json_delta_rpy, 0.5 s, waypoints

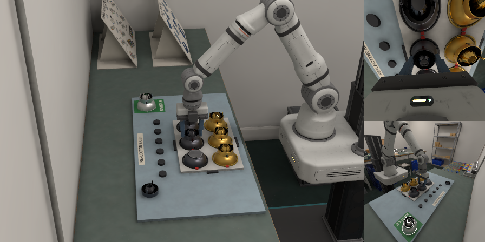R 541 21 69, 0 0 -100, -100 2 0, 55. Base. Camera 772 1612 1166, -10 -83 -54, -99 12 0

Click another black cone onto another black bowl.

{"arm": {"position": {"x": 0.0, "y": 0.0, "z": -1.4}, "rotation": {"roll": 0.0, "pitch": 0.1, "yaw": 0.0}, "grip": 0.60}, "base": {"forward": 0.1, "left": 0.0, "turn_left": 0.0}}
